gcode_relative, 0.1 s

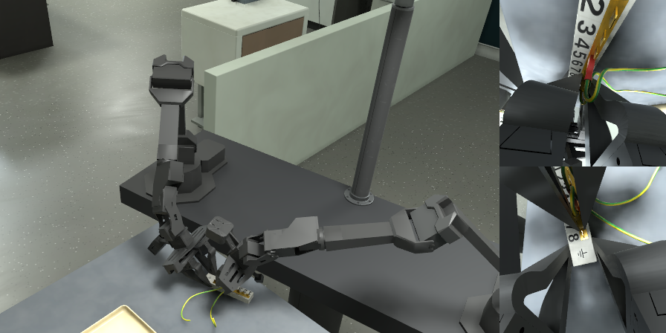R 343 -155 862, -6 59 -80, 100 7 -2, 24. L 346 -127 882, 4 -57 -82, 100 9 -2, 4. Camera 1026 316 1746, -72 -41 -56, -53 85 6

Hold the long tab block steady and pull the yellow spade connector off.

T1 G91 G1 X0.2 Y-0.1 Z0.4 A0.1 B-0.1 C0.0 S14.3
T2 G91 G1 X0.4 Y-0.6 Z1.7 A0.0 B0.0 C0.0 S0.0
